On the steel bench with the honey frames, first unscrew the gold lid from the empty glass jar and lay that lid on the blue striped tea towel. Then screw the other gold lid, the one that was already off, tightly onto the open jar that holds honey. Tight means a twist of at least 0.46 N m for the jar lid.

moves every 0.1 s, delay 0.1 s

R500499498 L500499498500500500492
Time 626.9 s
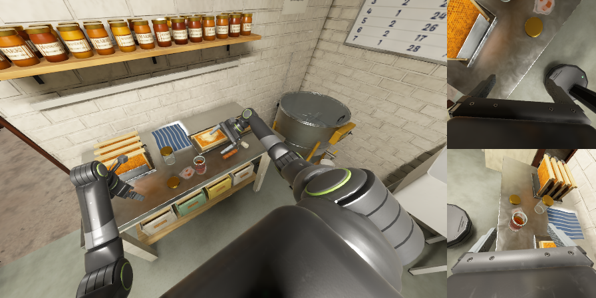C547 R492636385425564483449461577110e563609327 L405645321502597524590509456110e430624247

R497500499502499499500 L501501503502499500500
R493502501506497498500 L502503511506497499500
R489503502510496497500 L504506519510496498500
R485504504512494495500 L505508526513495497500
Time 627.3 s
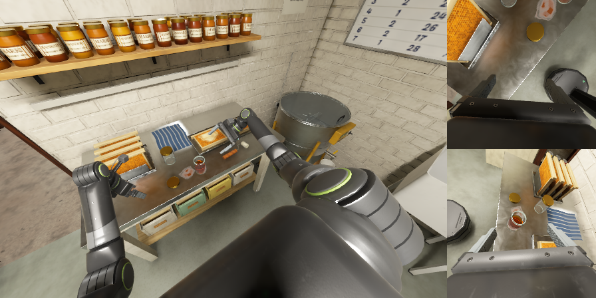C547 R489638386427567486445456571110e560610328 L406647326503595532591511461102e431624247

R484506505513493494500 L506510530515494497500
R483507505514492494500 L506510532515494497500
R483506504514492494500 L506509532516494496500
R483505504514492493500 L506508532516494496500
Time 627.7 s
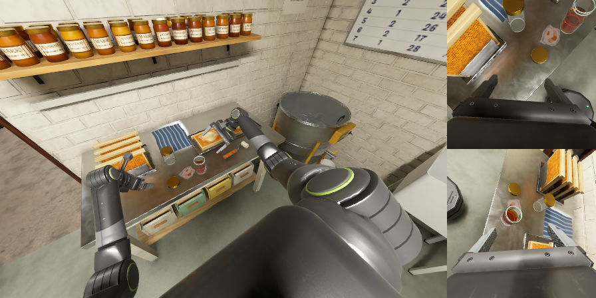C547 R482641389435575492434448554110e551611328 L409651341504585552595513472102e434625247

R484506505514492493500 L507509531516494495500
R484506505513491493500 L506509531517494495500
R483506505513491493500 L506509531516495495500
R483506505513491492500 L506508531516495495500
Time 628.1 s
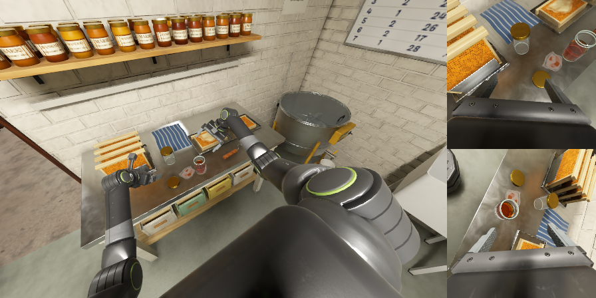C547 R475644392444583500422447533110e542611329 L412656355505571571598511483102e436625248

R483505505513491492500 L507507532516496494500
R484505505512491492500 L507507531516496494500
R484506505512491491500 L506507529516496494500
R483506505511490491500 L506506527515497494500
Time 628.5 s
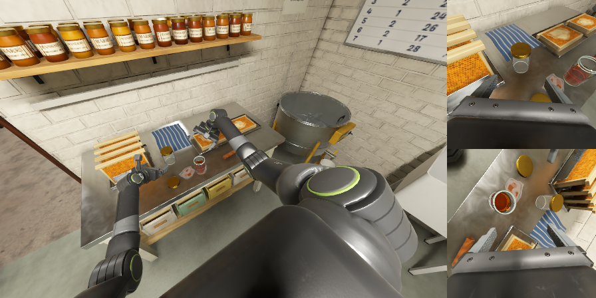C547 R467647395455589508412454512110e531609328 L415660370506552585599505491102e435621253

R483505505511490492500 L504504521512497495500
R484504505511490491500 L502503515509498497500
R485505504510491491500 L501501507505499498500
R484504504510490491500 L500498500502499499500
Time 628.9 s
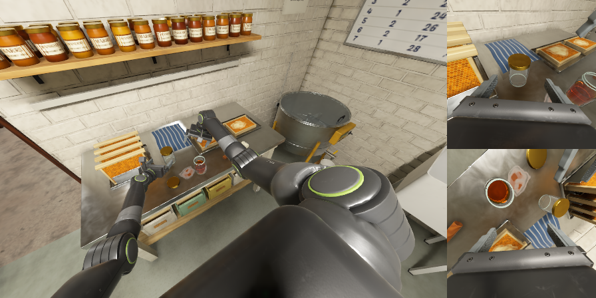C547 R460650398465592516406466492110e521606328 L416662378506539592600500494102e432613261

R485504504510490490500
R486503504509491491500
R487503503507492492500
R491502502505494494500
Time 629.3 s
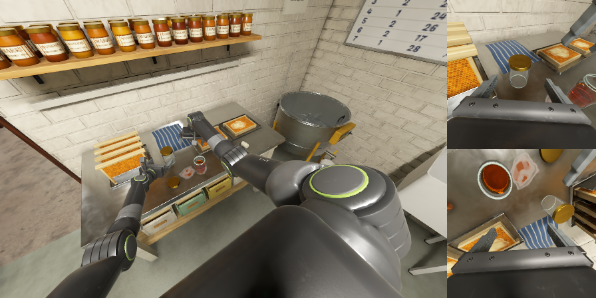C547 R454653401475594524405481474110e512601328 L416662378505539592600500494102e432613261

R495501500504496496500
R499500499
hold
hold
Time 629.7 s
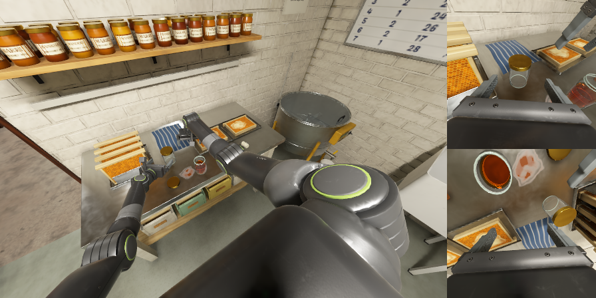C547 R452653402477594526406485471110e509600328 L416662378505539592600500494102e432613261

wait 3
R500498497
R501497496
R501497495
hold
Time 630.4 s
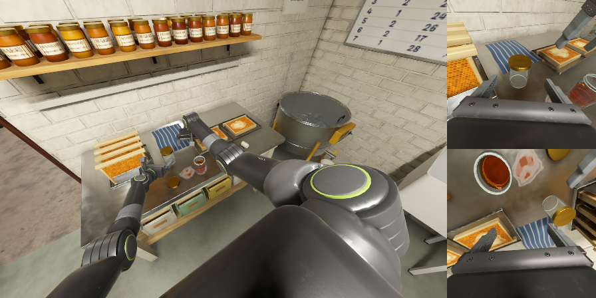C547 R453653401477594526406485471110e510601327 L416662378505539592600500494102e432613261

hold
hold
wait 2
Re497497503 Le499503501
Le500507499
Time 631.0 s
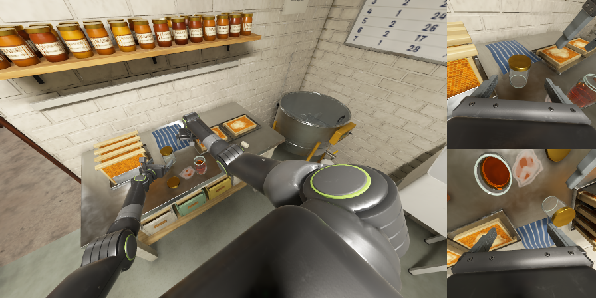C547 R452652401477594526406485471110e510601327 L416662378505539592600500494102e432613261

Re497500504 Le500508499
Re497501504 L501495497e500509499
Re497503504 Le501511499
Re497504504 Le501512499
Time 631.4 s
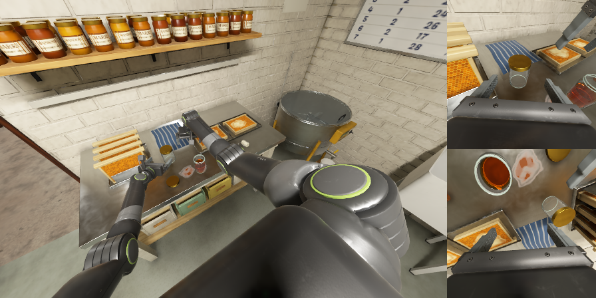C547 R453649401477594526406485471110e510600328 L416658378505539592600500494102e433615259

R500497498e497505504 Le500513499
Re497506505 Le500514500
Re497507505 Le500516500
Re498508505 Le500516500
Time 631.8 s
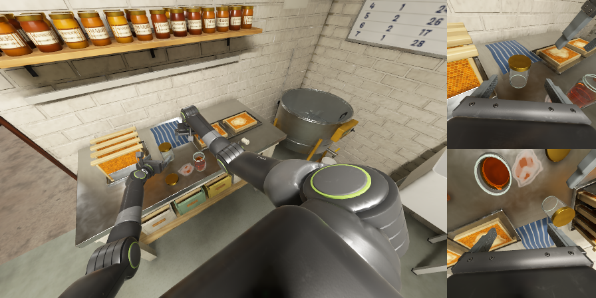C547 R452642401477594526406485471110e510599328 L416651378505539592600500494102e435616257

Re497509505 Le500517501
Re497509505 Le499517502
Re497509506 Le499517502
Re497509506 Le499517503
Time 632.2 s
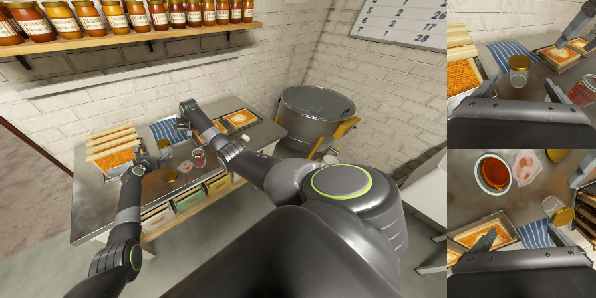C547 R452633401477594526406485471110e510597330 L416643378505539592600500494102e436617257

Re497509506 Le499517503
Re497509506 Le498516504
Re497508506 Le498516504
Re497508506 Le498516505
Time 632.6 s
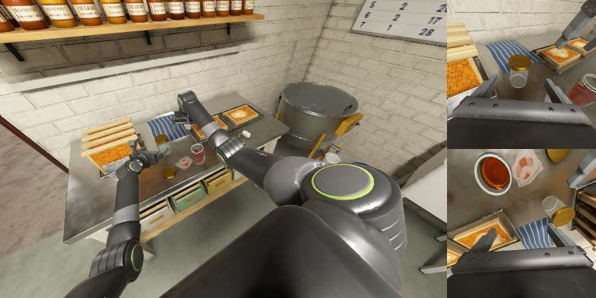C547 R452626401477594526406485471110e510595332 L416635378505539592600500494102e436618257

Re497508506 Le497515505
Re497507506 Le497515505
Re496507506 Le497515506
Re496507506 Le496515506
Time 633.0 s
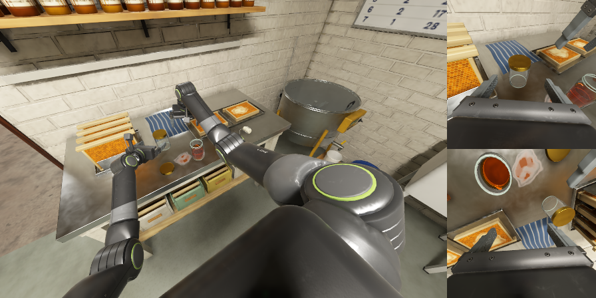C547 R452617401477594526406485471110e509591334 L416626378505539592600500494102e436617258

Re496507506 Le496514506
Re496506505 Le496514506
Re496506505 Le496513506
Re496506505 Le495513506
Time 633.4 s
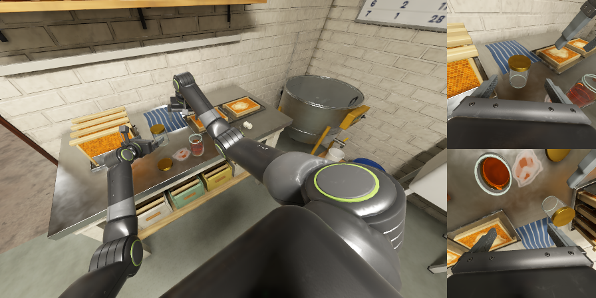C547 R452607401477594526406485471110e508586335 L416616378505539592600500494102e436615259

Re496506505 Le495513507
Re496506505 Le495513507
Re496505505 Le495513507
Re496505505 Le494512507
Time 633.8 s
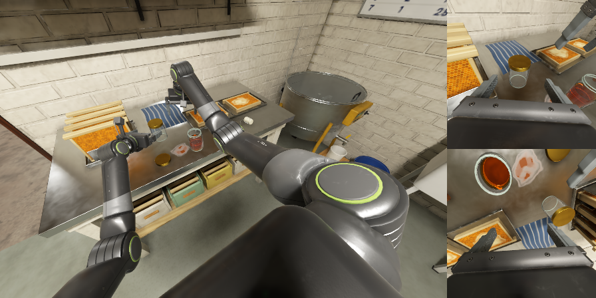C547 R452598401477594526406485471110e507581337 L416607378505539592600500494102e434612262

Re496505504 Le494512507
Re496505504 Le494512507
Re496504504 Le494511507
Re497503503 Le494509506
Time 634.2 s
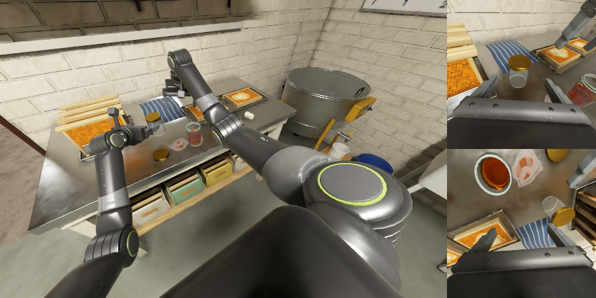C547 R452590401477594526406485471110e506576339 L416599378505539592600500494102e433610264

R501499498e497502503 Le495507505
R501500498e497501502 Le495505505
Re497500502 L500500498e496505504
Re497500501 Le496504504
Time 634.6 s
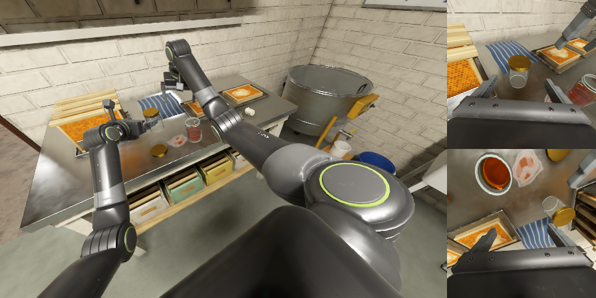C547 R452584401477594526406485471110e506573340 L416594378505539592600500494102e432608266

R500500498
Re498499501 Le497501503
hold
L500500499
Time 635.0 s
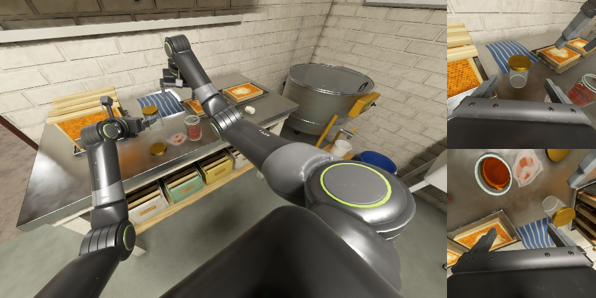C547 R452582401477594526406485471110e506571341 L416591378505539592600500494102e431608266

Re498498500 Le497499502
hold
hold
hold
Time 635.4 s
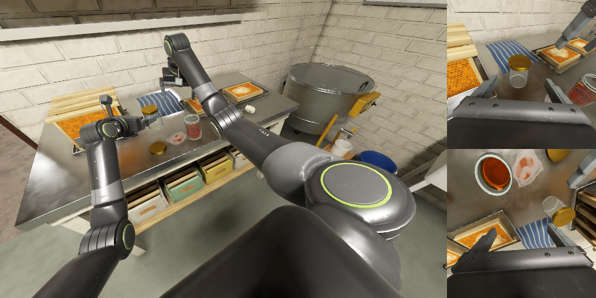C547 R452582401477594526406485471110e506571341 L416591378505539592600500494102e431607267

hold
L500505505503499500500
L500511513506499500500
L500513517508499500500
L500513517509499500500
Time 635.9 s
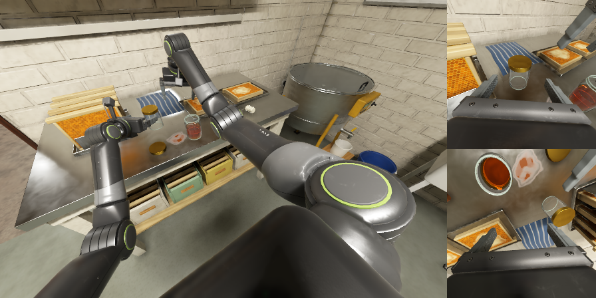C547 R452582401477594526406485471110e505571341 L416594382504534594600500495102e432608267

L500513516509499500500
L500512517509499500500
L500511518508499500500
L500510519507499499500
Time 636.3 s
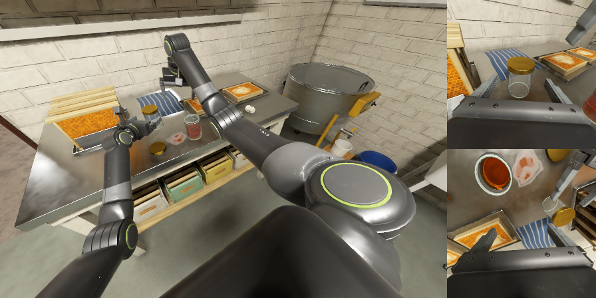C547 R452582401477594526406485471110e505571341 L416601392503520598600500497102e433606268

L500508520506499499500
L499506519505500500500
L499504515504500500500
L499502511503500500500
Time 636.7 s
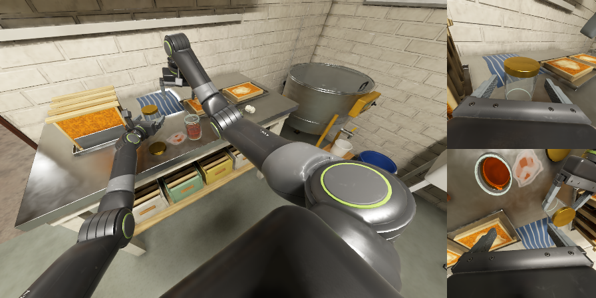C547 R452582401477594526406485471110e505571341 L416604400503512599600500497102e430597274

L499500507
L499498501501499500500
L500497496500499500500
hold
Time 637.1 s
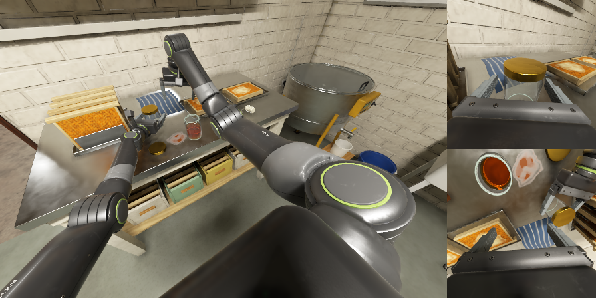C547 R452582401477594526406485471110e506571340 L415605404502510599600500498102e430591277

L501497495500500500492
hold
hold
hold
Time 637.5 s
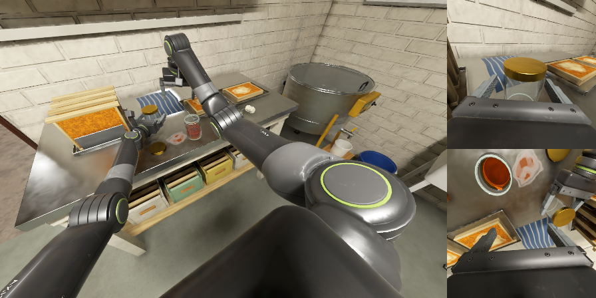C547 R453582401477594526406485471110e506571341 L415605404502510599600500498102e430591278

hold
hold
L501497495500500500460
L501497495500500500460
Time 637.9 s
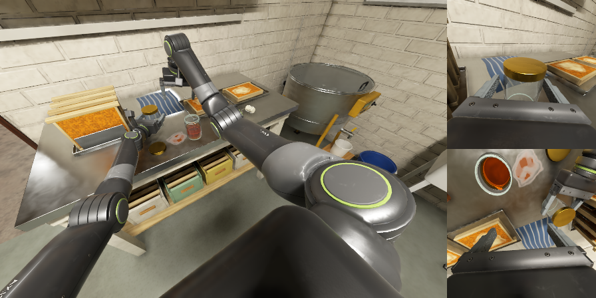C547 R453582401477594526406485471110e506571341 L415605404502510599600500498080e430591278

L501497495500500500460
L501497495500500500490
L501497495500500500490
L501497495500500500490
hold
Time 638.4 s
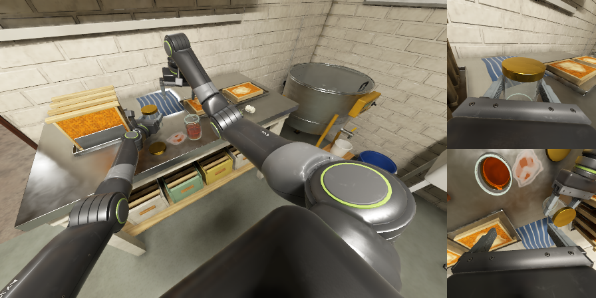C547 R453582401477594526406485471110e506571341 L415605404502510599600500498071e430591278

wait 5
L505491492500502500500
L509488489500504500500
L514491483499507500500
L519494478498510500500
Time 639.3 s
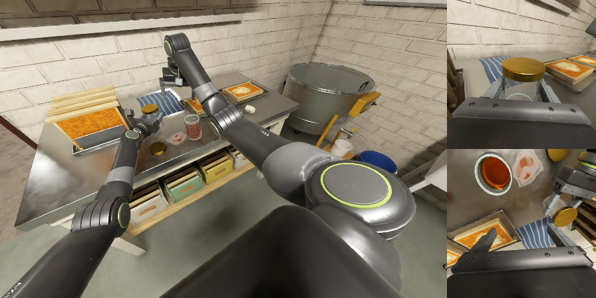C547 R453582401477594526406485471110e506571340 L420603400510512599600500490071e430596274

L522496477499511500500
R499499497 L523497477500512500500
R494500490497500498500 L523498478500512500500
R488502483494500495500 L523497478501512500500
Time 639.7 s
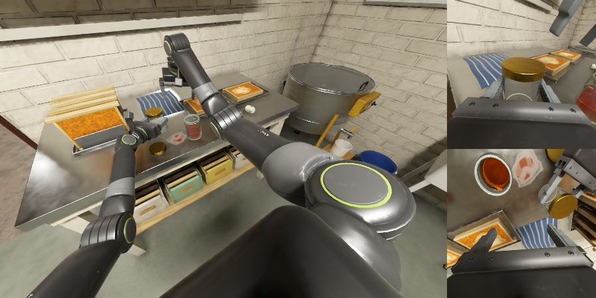C547 R450582399479595523405486471110e504570340 L429603391526514596596500474071e432606268

R484502478493500493500 L523497478502513499500
R484502477493500493500 L522498480503512499500
R484502477493500493500 L516502485503508499500
R484502477493500494500 L510506491502505499500
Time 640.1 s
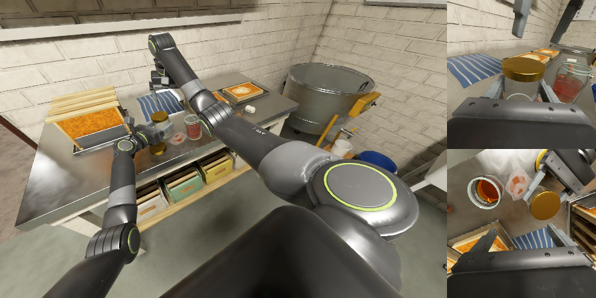C547 R444584391488598513404492472110e496564337 L436603385539511592592500461071e435611264

R484502477493500494500
R485502478493500493500 L501500498
R487501479493500494500 L500499498
R490500482495500496500
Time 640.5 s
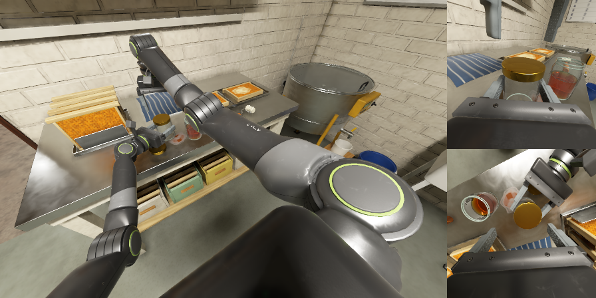C547 R437585381499600501404499473110e488555332 L437605384541510591591500459071e435611264

R495500489497500498500
hold
hold
hold
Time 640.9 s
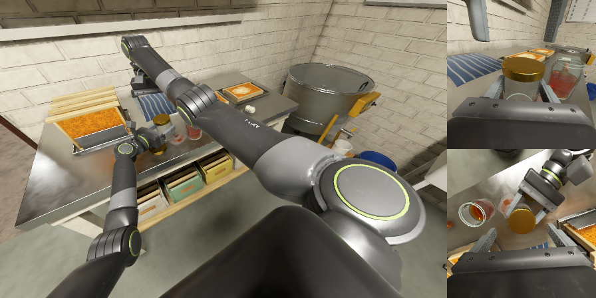C547 R435585380500600500404500473110e486551331 L437605384541510591591500459071e435611264

hold
R502499496
R503500495 L501497497
hold
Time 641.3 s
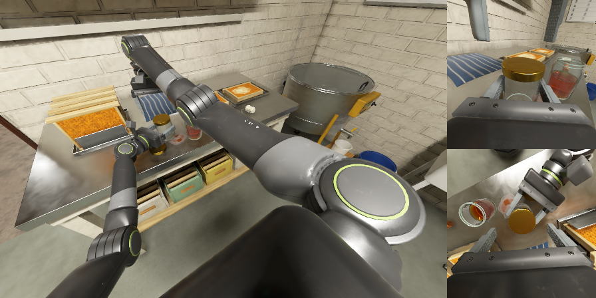C547 R436585380500600500404500473110e487552331 L437605384541510591591500459071e435611264

R503500497 L501498497
hold
L501498498
R502500497500500500486
R501508496
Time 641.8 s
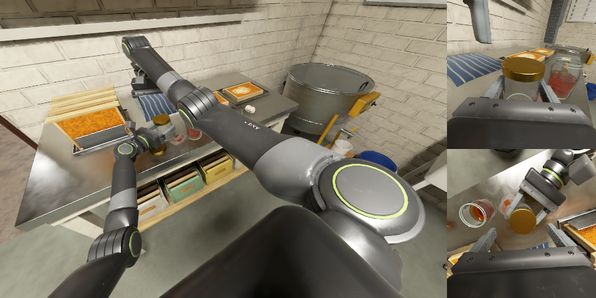C547 R436585380500600500404500473110e487553331 L437605384541510591591500459071e435612264

R501517495
R501522495
R501521496
R501514497
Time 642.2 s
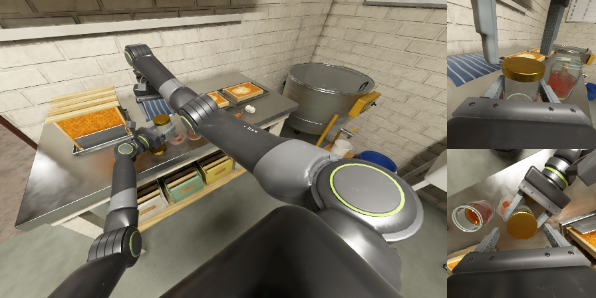C547 R436594379500600499404500473096e487560330 L437605384541510591591500459071e435612264

R501507498
hold
R502500497
R502499497501500500460
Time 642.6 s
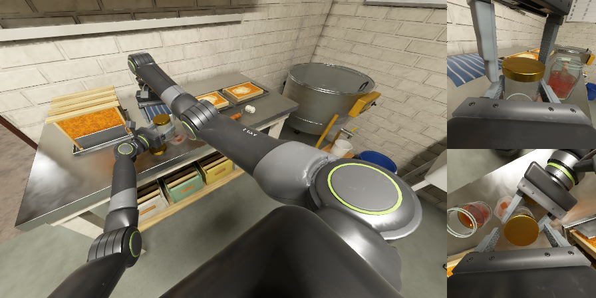C547 R435596379500600500404500473096e487561330 L437605384541510591591500459071e435612264

R502499498501500500460
R502499498500500500460
hold
hold
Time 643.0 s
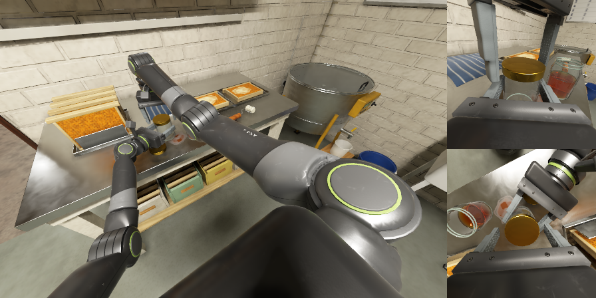C547 R436596379500600500404500473082e487562330 L437605384541510591591500459071e435612264

R501499497500500500460
R502499497500500500490
R502499497500500500490
R502499498500500500490
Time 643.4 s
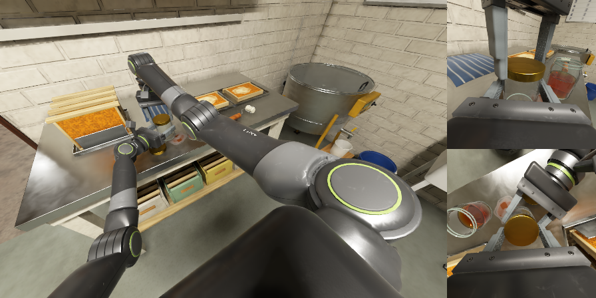C547 R435596379500600500404500473071e487562330 L438605384541510591591500459071e435612264

L500498499500500500500
hold
R502499497 L500498498
hold
hold
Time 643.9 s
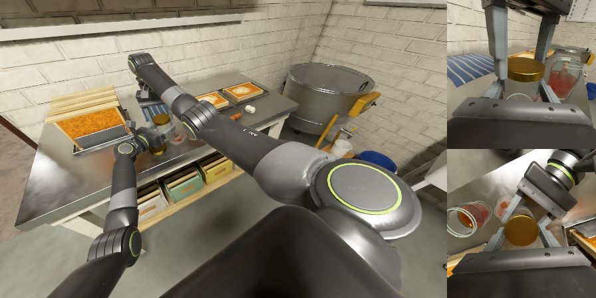C547 R435596379499600500404499473071e487562330 L437605384541510591591500459071e435611264

hold
R502499497500492499500
R502499497500483499500
R503499497500471500500
R503499497500459500500
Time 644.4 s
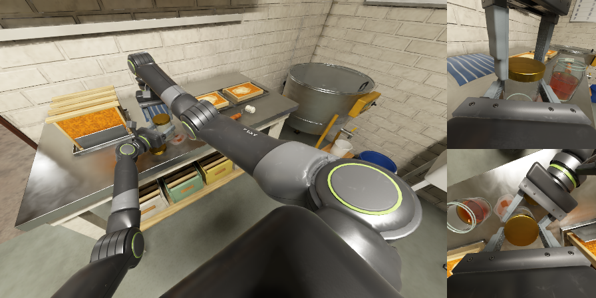C547 R435596379499600500410499455071e487561330 L437604384536510593593500463071e437612263

R503500497500449499500
R502499497500443499500
R502499497501443500500
R502499497501445500500
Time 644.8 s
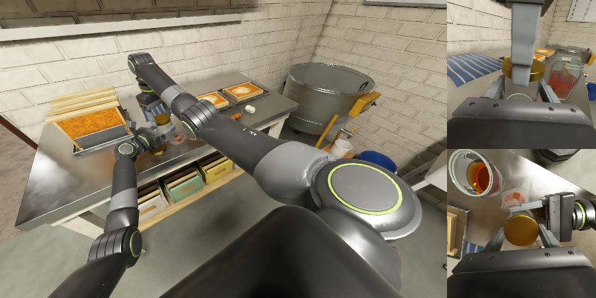C547 R435596379500600500469500405071e487561330 L438605384541510591591500459071e435611264

R502499497500445500500
R502499498500445500500
R502499498500446500500
R502499498501446500500
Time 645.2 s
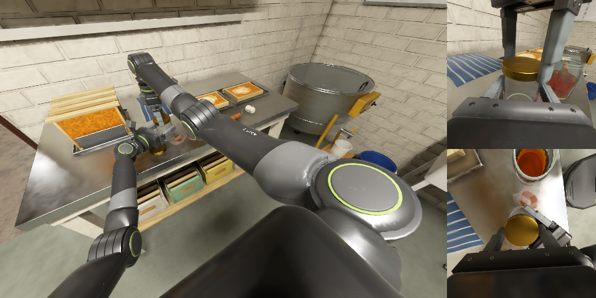C547 R435596379500600499550499413071e487560330 L437605384541510591591500459071e435611264

R502499497501445501500
R502499497500445500500
R502499497500445500500
R502499497500446500500
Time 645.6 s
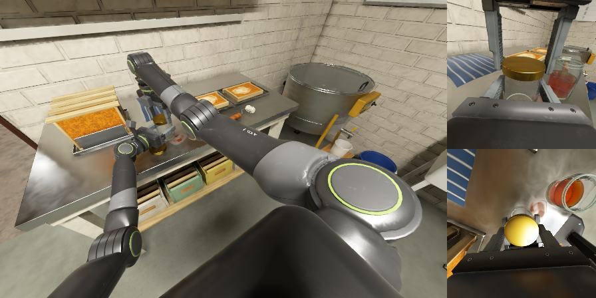C547 R435596379500600500598500478071e487561330 L437605384541510591591500459071e435611264

R502499498500451500500
R502499498500458500500
R502499497500468500500
R502499497500479500500
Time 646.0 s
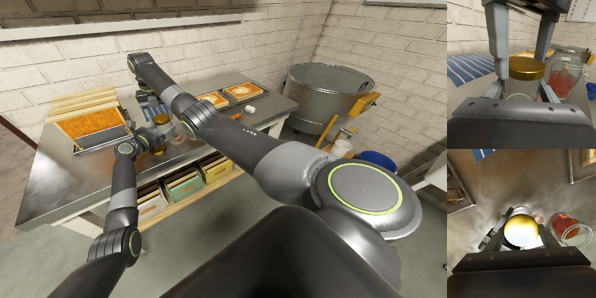C547 R436596379500600500591500541071e487561330 L437605384541510591591500459071e435611264

R502499497500489500500
hold
hold
R502500498500500500527
hold
